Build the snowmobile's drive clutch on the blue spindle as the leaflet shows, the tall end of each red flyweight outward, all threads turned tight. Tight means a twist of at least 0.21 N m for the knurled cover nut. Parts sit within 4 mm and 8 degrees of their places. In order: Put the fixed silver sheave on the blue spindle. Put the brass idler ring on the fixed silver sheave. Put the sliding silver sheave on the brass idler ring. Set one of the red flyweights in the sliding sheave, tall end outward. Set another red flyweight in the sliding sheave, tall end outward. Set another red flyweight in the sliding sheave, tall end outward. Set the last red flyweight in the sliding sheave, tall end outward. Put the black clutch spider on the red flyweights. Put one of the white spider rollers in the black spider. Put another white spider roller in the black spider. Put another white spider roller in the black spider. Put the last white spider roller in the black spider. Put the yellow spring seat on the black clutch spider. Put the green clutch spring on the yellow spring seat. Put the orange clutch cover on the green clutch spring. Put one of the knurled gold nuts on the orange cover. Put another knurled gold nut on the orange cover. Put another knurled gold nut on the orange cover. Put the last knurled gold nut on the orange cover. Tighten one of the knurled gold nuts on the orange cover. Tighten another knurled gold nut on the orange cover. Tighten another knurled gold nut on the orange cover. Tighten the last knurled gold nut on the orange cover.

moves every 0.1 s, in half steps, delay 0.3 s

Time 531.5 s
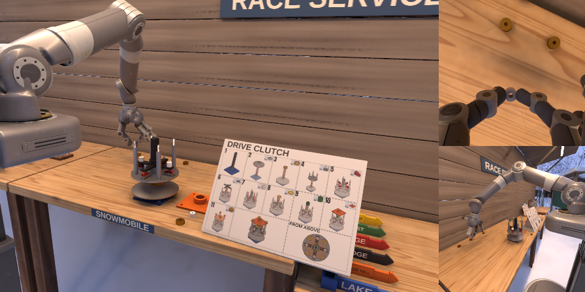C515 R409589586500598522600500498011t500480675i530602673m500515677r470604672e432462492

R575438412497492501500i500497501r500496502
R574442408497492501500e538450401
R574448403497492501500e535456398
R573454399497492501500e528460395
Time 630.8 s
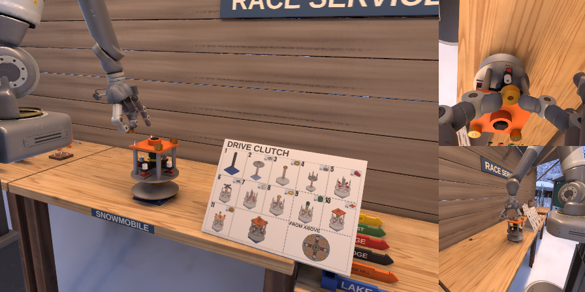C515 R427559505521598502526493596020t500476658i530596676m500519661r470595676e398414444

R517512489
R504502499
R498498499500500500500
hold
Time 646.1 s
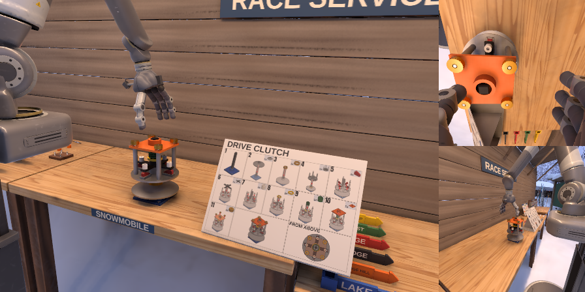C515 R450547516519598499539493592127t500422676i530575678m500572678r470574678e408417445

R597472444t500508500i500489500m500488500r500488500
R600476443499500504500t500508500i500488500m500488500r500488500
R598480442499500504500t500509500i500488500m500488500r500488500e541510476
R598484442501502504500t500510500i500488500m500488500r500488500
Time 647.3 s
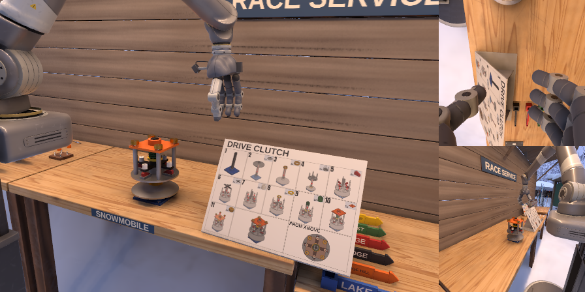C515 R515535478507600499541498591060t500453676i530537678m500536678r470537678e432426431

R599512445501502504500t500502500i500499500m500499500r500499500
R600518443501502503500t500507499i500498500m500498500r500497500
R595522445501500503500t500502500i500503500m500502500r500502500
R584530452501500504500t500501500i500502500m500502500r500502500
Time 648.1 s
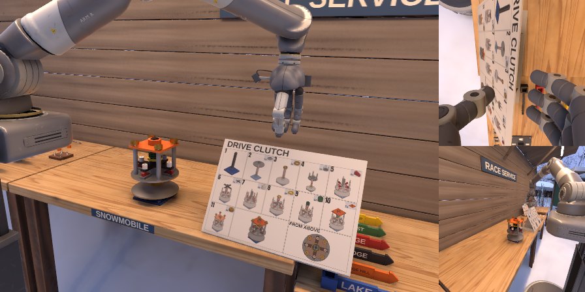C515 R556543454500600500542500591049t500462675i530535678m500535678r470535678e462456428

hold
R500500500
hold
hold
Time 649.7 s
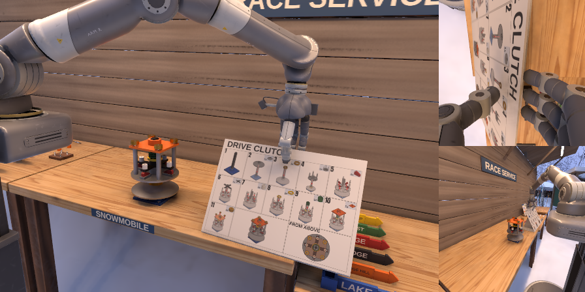C515 R558560453500600500543500590031t500471675i530523678m500526678r470525678e466463428

Ri500495500m500496500r500496500
Rt500504500i500495500m500496500r500496500
Ri500495500m500496500r500496500
Rt500503500i500495500m500496500r500496500
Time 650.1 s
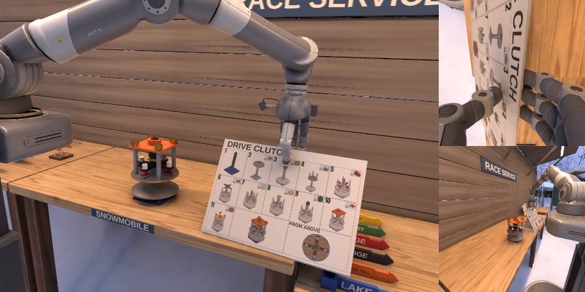C515 R558560453500600500543500590022t500475675i530517678m500521678r470520678e466463428

Rt500503500i500495500m500496500r500496500
Rt500503500i500495500m500496500r500496500
Rt500503500i500495500m500496500r500496500
Rt500503501m500496500r500495500
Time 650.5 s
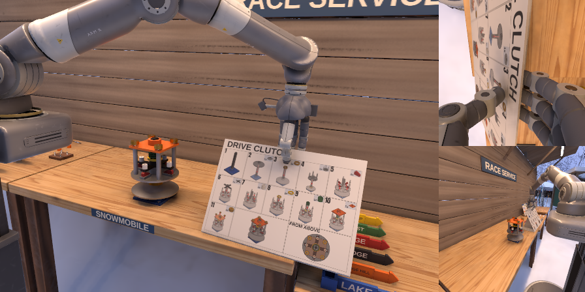C515 R558560453500600500543500590014t500479675i530511678m500516678r470516678e466463428

Rt500503501i500499500m500496501
Rt500504500m500496500r500495500
Rt500499500m500495500
R496496492t500503499i500497499m500499500r500500499
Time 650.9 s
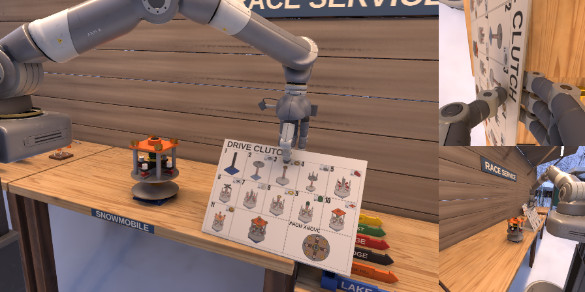C515 R558560453500600500543500590007t500482676i530508679m500512678r470510678e466463428

R491492484t500507497i500494497m500498498r500498498
R487486472t500512496i500492497m500497498r500496498
R481482463t500511496m500496498r500495498e486474469
R481478459
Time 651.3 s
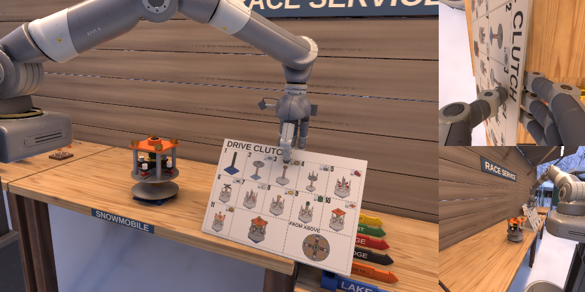C515 R557559452500600500543500590002t500483676i530508678m500509678r470509677e465462427

R480478456i500492497m500495498r500494498
R479482458
R480484461
R486488469
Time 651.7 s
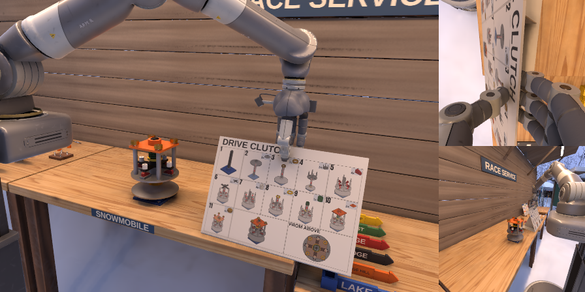C515 R553555443501600500543500590000t500485675i530506678m500508677r470508677e462455420

R489490477
R493490489
R498484499
R502478507
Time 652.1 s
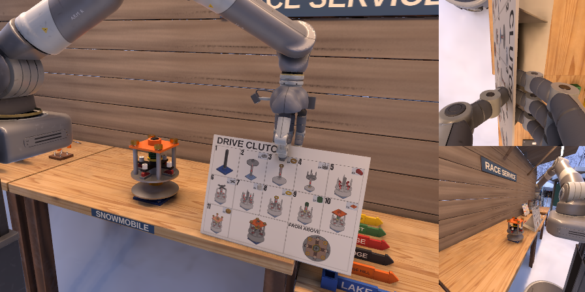C515 R550553436501600500543500590000t500485675i530505678m500507677r470508677e458451416

R501476515
R500472528
R500470540
R499470555
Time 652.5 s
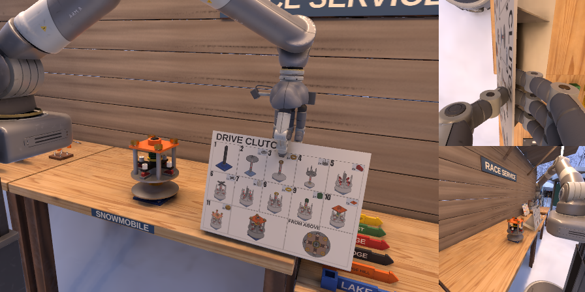C515 R550549437500600500543500590000t500485675i530505678m500507677r470508677e457449417

R497472567t500510496i500495498m500497499
R495476579500498500500
R493478585
R490480586
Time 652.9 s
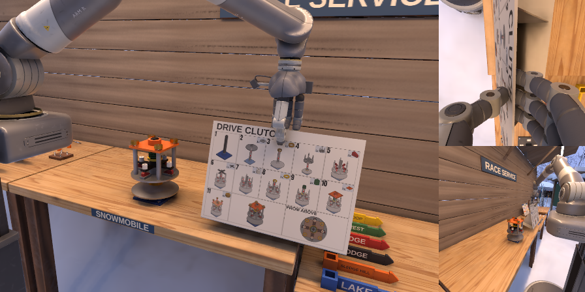C515 R550543448500600500543500590000t500485675i530505678m500507677r470508677e457449423

R486482584
R482484585502498501500
R479486580e500504530
R487492548
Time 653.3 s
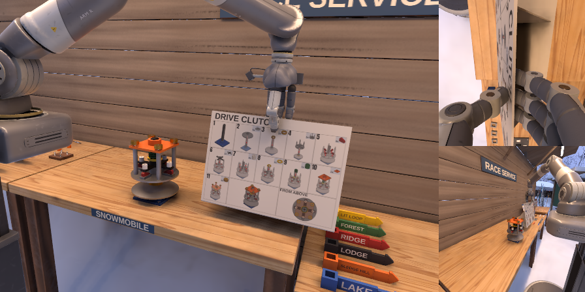C515 R547539467500600500542500591000t500485675i530505678m500507677r470508677e457449433

R495498513
hold
hold
R487492536
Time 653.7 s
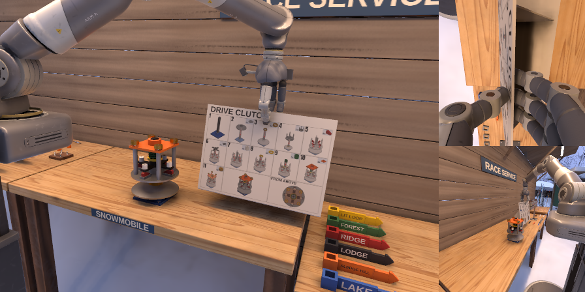C515 R545537479500600500541500591000t500485675i530505678m500507677r470508677e457450437

R476488572
R466488588498498499500
R463492584t500510496i500493497r500494498
R463492578
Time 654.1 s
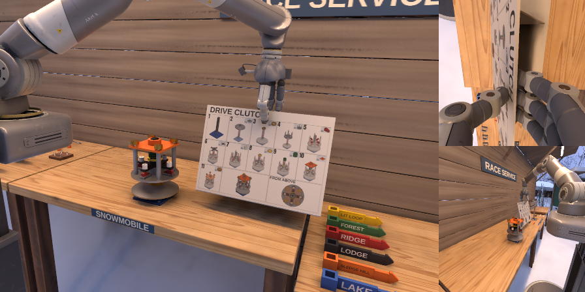C515 R542536486500600501541500591000t500485675i530506678m500508677r470508677e456450440

R459492577
R455492577502498501500
R452494574
R449496571
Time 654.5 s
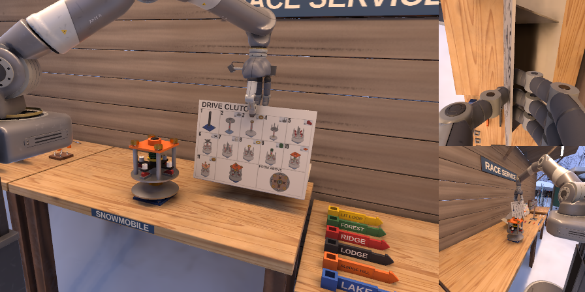C515 R534535504500600500540500591000t500485675i530506678m500507677r470508678e453449449

R446496567
R442496566500498500500e484490522
R438498565e482490519
R438500560
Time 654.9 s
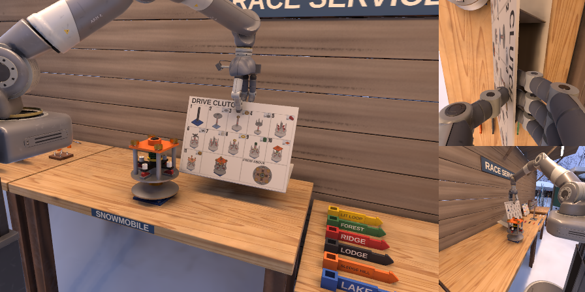C515 R522534520500600500540500592000t500485675i530506678m500507677r470508678e449448456

R434502557
R431502556
R430502551
R427502548
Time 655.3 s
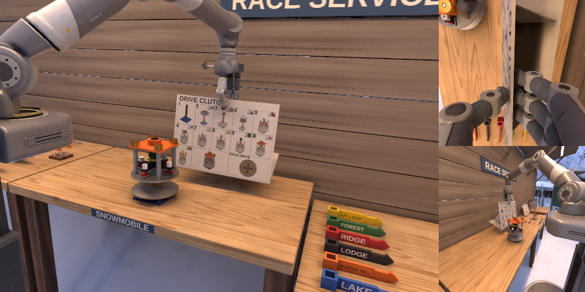C515 R508535534500600500539500592000t500485675i530506678m500507677r470508678e444445461

R425504547
R422506544
R422508540
R421508535e478488509
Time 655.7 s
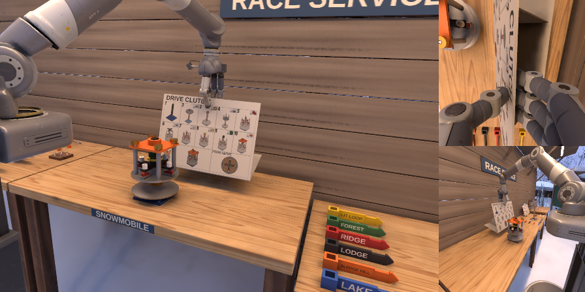C515 R492536545500600500539500592000t500485675i530506678m500507677r470508678e438442466

R420508533e478488507
R419510528
R416512527
R415516524
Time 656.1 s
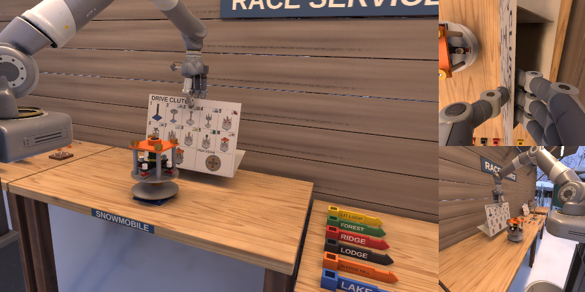C515 R474538553500600500539500592000t500485675i530506678m500507677r470508678e433440469

R418516519502498501500
R424520515
R430522511500500500500
R442524508
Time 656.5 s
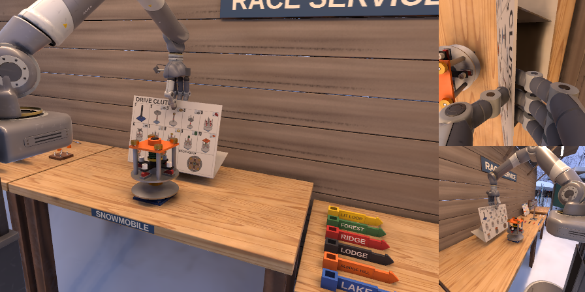C515 R456542559500600500538500592000t500485675i530506678m500507677r470508678e426437471

R456526505
R470524502m500498499r500493497
R483520500
R491514501
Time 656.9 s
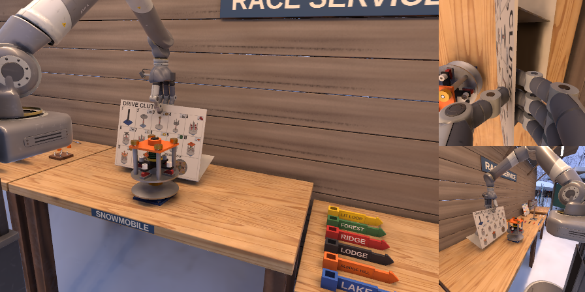C515 R442548561500600500538500592000t500485675i530506678m500507677r470508678e423436474

R497510501
R504506508
R508506518e513518511
R512508530
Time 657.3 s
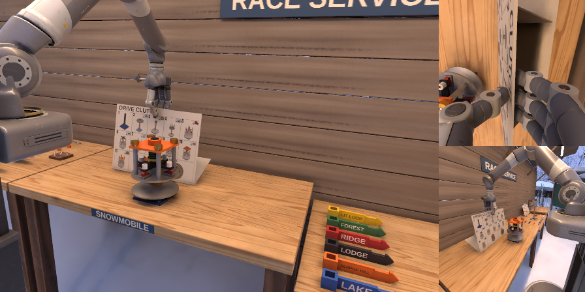C515 R440552561500600500538500592000t500485675i530506678m500507677r470508678e422437475

R516512538
R517516542
R518518543
R519522541
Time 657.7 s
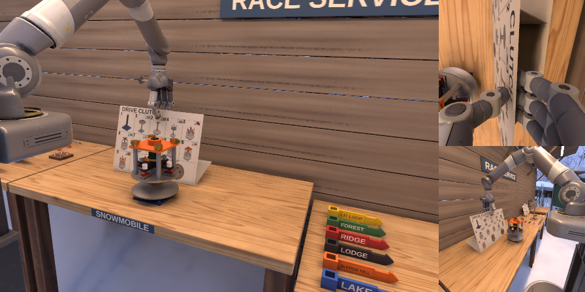C515 R443554567500600500538500592000t500485675i530506678m500508677r470508678e425442480

R516522538
R513520528
R508516518i500491496m500496499
R504508508
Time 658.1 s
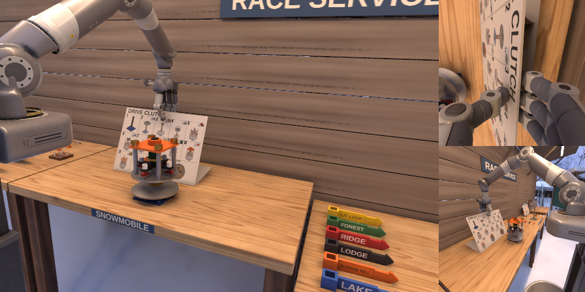C515 R446558577500600500538500592000t500486675i530507679m500508677r470508678e426451488

R502504501
hold
hold
R501504498t500504498i500495498m500498499r500496498
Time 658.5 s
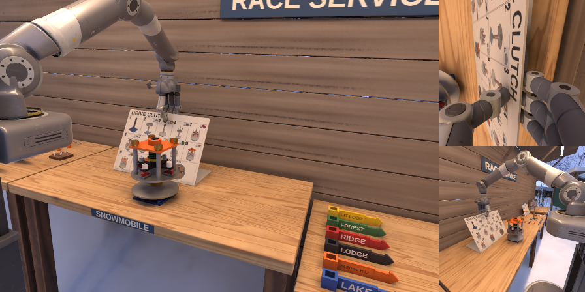C515 R448559580500600500538500592000t500486675i530507679m500509678r470509678e427454490

R501506498t500501500i500499500m500499500r500499500
R499504497t500498500i500501500m500502500r500501500
Rt500497500i500502500m500503500r500502500
Rt500496500i500503499m500504499r500503499
Rt500491500i500513499m500509499r500509499
Rt500483501i500522498m500516500r500520499
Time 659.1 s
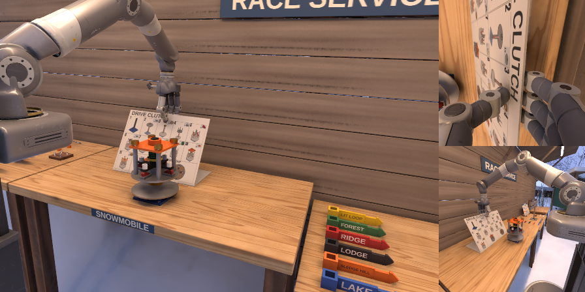C515 R448560580500600500538500592004t500484675i530509679m500511678r470511679e427454490

R500494500t500479501i500518499m500521501r500520500
R500478500t500486501i500516500r500516500
R501460498t500493500i500508500m500509500
R498452493
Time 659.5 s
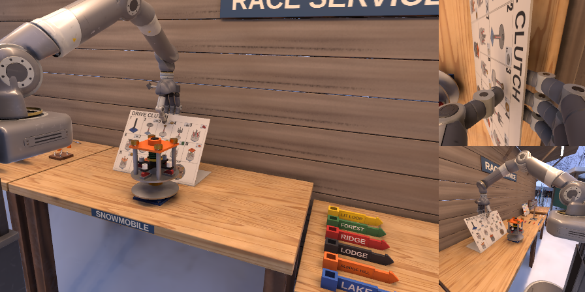C515 R447560579500600500538500592034t500469676i530527678m500526678r470528678e427454490

R493452485
R486452467
R481450453
R481454453
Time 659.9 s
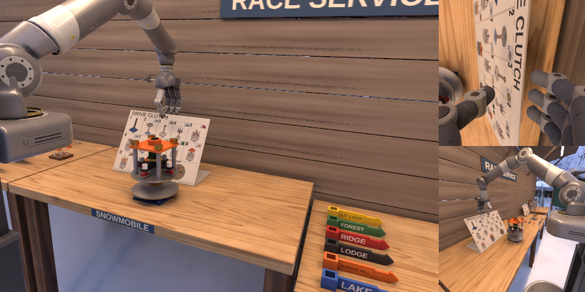C515 R446549577500600500538500592049t500463676i530535678m500535678r470536678e425449487

R485464465
R492482482
hold
hold
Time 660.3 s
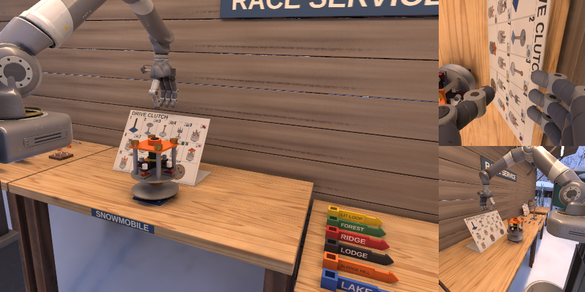C515 R443540568500600501538499592049t500463676i530535678m500535678r470536678e421438477

hold
B499500500
B491500500
B476500500
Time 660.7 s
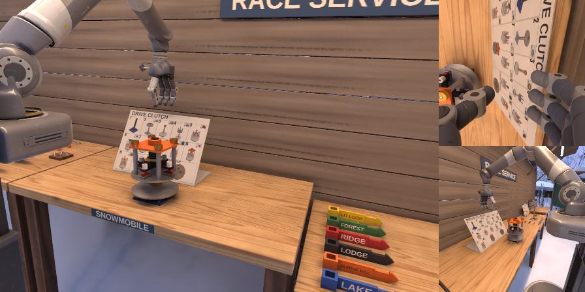C515 R443540568500600500538500592049t500463676i530535678m500535678r470536678e421438477

B462500500
B452500500
B450500500
B455500500
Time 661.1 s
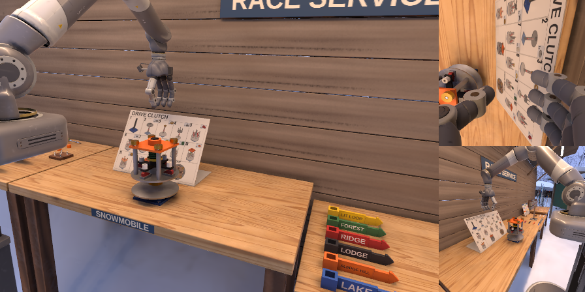C515 R439540559500600500538500592049t500463676i530535678m500535678r470536678e418438468

B466500500
B481500500
hold
hold
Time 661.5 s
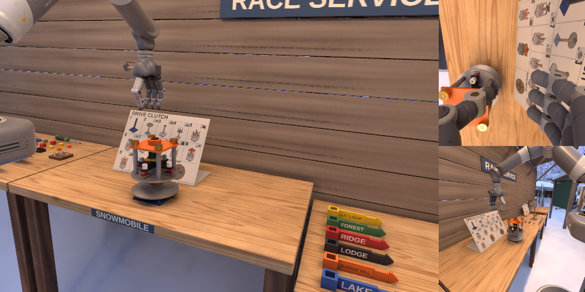C515 R432539540500600501538500592049t500463676i530535678m500535678r470536678e410438450

hold
hold
hold
hold
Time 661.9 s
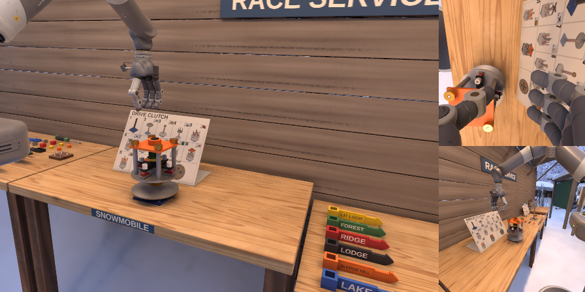C515 R432540540500600500538500592049t500463676i530535678m500535678r470536678e410438449

hold
hold
hold
R501484496500480500500t500508500i500492500m500491500r500492500
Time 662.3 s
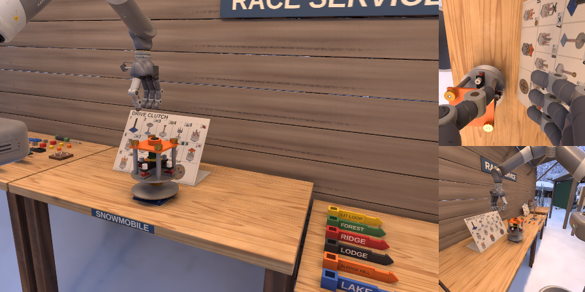C515 R431540540500600500538500592049t500463676i530535678m500535678r470536678e410438449

R505470491500456500500t500512500i500489500m500488500r500489500
R508474484500432500500t500512500i500489500m500488500r500489500
R511486481500412500500t500512500i500489500m500490500r500489500
R513498477498402499500t500505500i500496500m500495500r500496500
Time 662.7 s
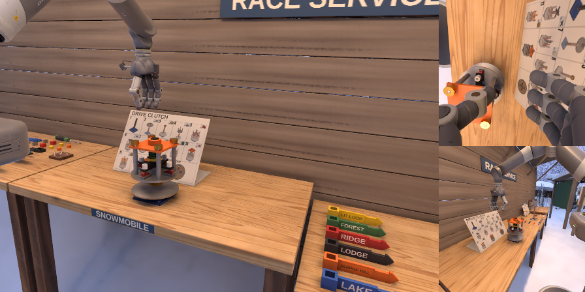C515 R432537539500600500523500597037t500468676i530529678m500529678r470530678e410437447

R514506473498400499500t500505500i500496500m500496500r500496500
R515516469500400500500t500502499i500499500r500499500e531502473
R516524468499398502500t500505498i500498499m500497499r500498499e536506471
R519532466499398502500t500501500i500501500m500499500r500501500e535508474
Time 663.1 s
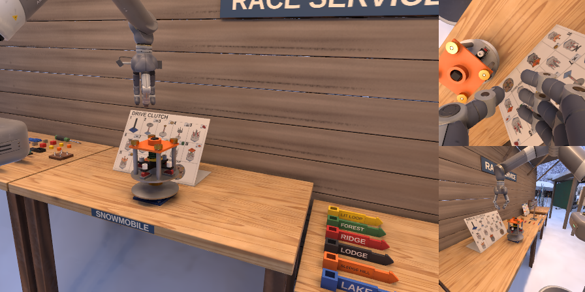C515 R434536534500600500452500588019t500478676i530521678m500520678r470521678e414435442

R518536468500398500500t500503499i500499500m500498499r500499500e532510476
R515542469500398500500t500505499i500497500m500497499r500497500e534514476
R515546471498398499500t500507498i500496499m500496499r500496499e537518480
R516548474500398500500t500498502i500500501m500501501r500500501
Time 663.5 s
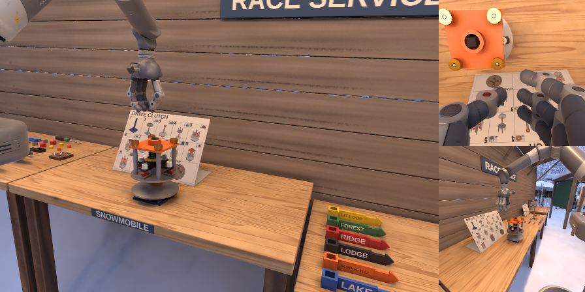C515 R438542526500600500404500528014t500481675i530520677m500518678r470520678e422437436

R512550479500400500500t500496502i500501501r500500501
R508550484500418500500i500501501m500503501
R504550489500440500500
R502534494500468500500
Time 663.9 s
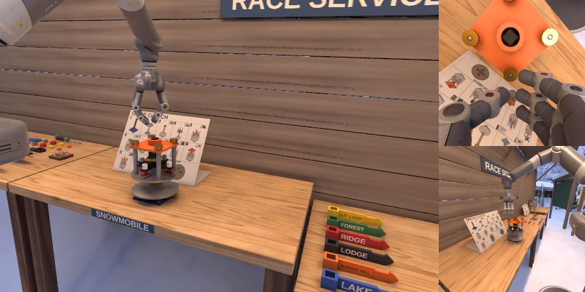C515 R442553521500600500412500452011t500482675i530518678m500516678r470519678e430442432

R501512498500490500500t500499500
hold
hold
R500512500
